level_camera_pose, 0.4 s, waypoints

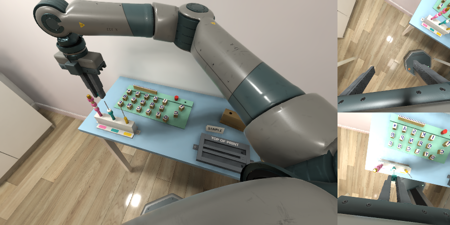R -267 391 384, 0 100 0, 97 0 -22, 16. L -554 254 114, 0 100 0, 94 0 35, 128. Base. Camera 643, 0 80 60, 100 0 0
R433598346500600500597500478016 L362563278500600500594500535128 B500500500

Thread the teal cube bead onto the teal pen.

R434603346500600500597500478010
